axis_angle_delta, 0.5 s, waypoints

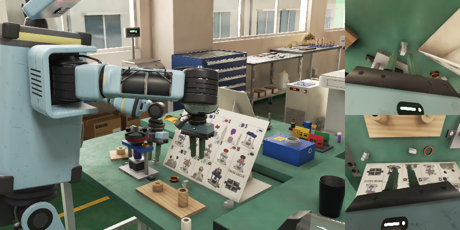R 453 -272 141, 1 0 -100, -20 98 0, 25. L 464 12 32, -20 -7 -98, 32 -95 0, 27. Base. Camera -389 -1135 643, 62 73 -28, 76 -65 -2

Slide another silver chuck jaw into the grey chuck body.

right position: -0.1 0.0 0.0; rotation: -0.31 0.94 -0.10 0.9
left position: 0.0 0.0 -0.4; rotation: -0.08 -0.99 0.12 0.1
base: 0.0 0.0 0.0
